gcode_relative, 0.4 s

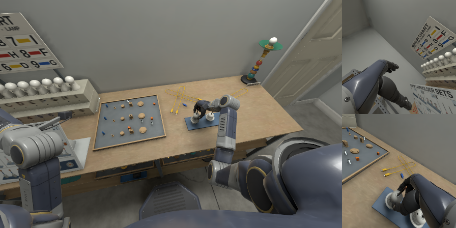R 506 -258 102, -5 26 -96, 99 15 -1, 21, tips 15 22 124, 15 70 125, 7 45 63, -10 43 56, -22 42 51. L 398 458 392, 34 71 -62, -45 -46 -77, 96, tips 15 12 123, 21 -106 124, 4 -106 125, -13 -107 122, -28 -104 102. Base. Head -11 54. Camera 105 -14 711, 58 -12 -81, -20 -98 0

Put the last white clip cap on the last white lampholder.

T1 G91 G1 X0.0 Y0.2 Z-23.6 A0.0 B0.0 C0.0 S5.5
